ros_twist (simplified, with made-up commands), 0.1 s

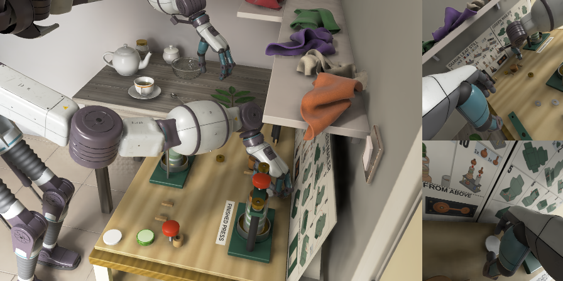R 945 8 20, 1 -2 -100, 84 -55 2, 31, tips 23 23 135, 24 93 137, 8 54 93. L 668 344 231, 2 0 -100, -95 31 -2, 63, tips 21 -16 153, 34 -100 155, 9 -99 155. Base. Camera 936 -907 841, -16 80 -58, 97 24 6

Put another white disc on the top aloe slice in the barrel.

right_twist: {linear: {x: 0.000, y: 0.000, z: 0.000}, angular: {x: 0.00, y: 0.00, z: 0.00}}
right_gripper: {position: 0.031}
right_thumb: {thumb_x: 0.000, thumb_y: 0.000, thumb_z: 0.000}
right_index: {index_x: 0.000, index_y: 0.000, index_z: 0.000}
right_middle: {middle_x: 0.000, middle_y: 0.000, middle_z: 0.000}
left_twist: {linear: {x: 0.000, y: 0.000, z: 0.000}, angular: {x: 0.00, y: 0.00, z: 0.00}}
left_gripper: {position: 0.063}
left_thumb: {thumb_x: 0.000, thumb_y: 0.000, thumb_z: 0.000}
left_index: {index_x: 0.000, index_y: 0.000, index_z: 0.000}
left_middle: {middle_x: 0.000, middle_y: 0.000, middle_z: 0.000}
cmd_vel: {linear: {x: 0.000, y: 0.000}, angular: {z: 0.00}}
